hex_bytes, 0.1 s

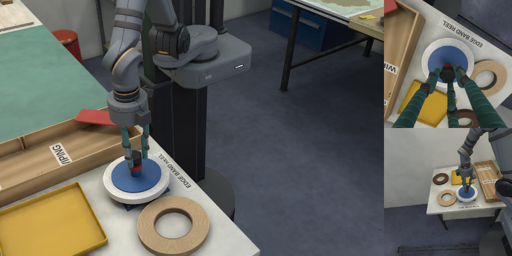R -160 712 805, 0 100 0, 97 0 26, 42. Base. Camera 833, 0 61 80, 100 0 0

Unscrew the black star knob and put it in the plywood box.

8028017F97FC7FD569C77800800800
